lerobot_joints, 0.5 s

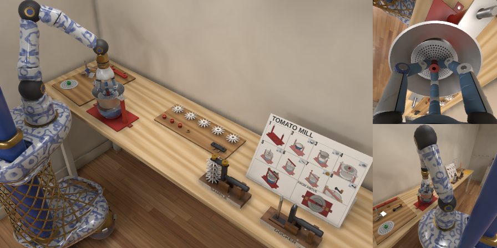R joints -22 19 -70 126 23 50 -45, 319 -220 948, -1 -1 -100, 95 -30 -1, 15, tips 0 -17 145, 13 7 145, -13 7 145. Torso joints 510. Base. Camera -927 -1212 1987, 71 32 -63, 40 -91 0
{"j1.pos": -21.8, "j2.pos": 19.3, "j3.pos": -69.8, "j4.pos": 126.0, "j5.pos": 22.9, "j6.pos": 49.6, "j7.pos": -44.6, "grip.pos": 11, "thumb_x.pos": 0.0, "thumb_y.pos": -16.8, "thumb_z.pos": 145.5, "index_x.pos": 13.2, "index_y.pos": 6.8, "index_z.pos": 145.3, "middle_x.pos": -13.2, "middle_y.pos": 6.8, "middle_z.pos": 145.4, "t1.pos": 510.0, "forward.pos": 0.0, "left.pos": 0.0, "turn_left.pos": 0.0}

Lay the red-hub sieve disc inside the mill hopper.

{"j1.pos": -20.0, "j2.pos": 20.4, "j3.pos": -68.1, "j4.pos": 126.6, "j5.pos": 24.3, "j6.pos": 48.5, "j7.pos": -45.8, "grip.pos": 0, "thumb_x.pos": 0.0, "thumb_y.pos": -1.8, "thumb_z.pos": 137.5, "index_x.pos": -3.4, "index_y.pos": -4.2, "index_z.pos": 134.4, "middle_x.pos": 3.0, "middle_y.pos": -5.7, "middle_z.pos": 134.4, "t1.pos": 510.0, "forward.pos": 0.0, "left.pos": 0.1, "turn_left.pos": 0.0}
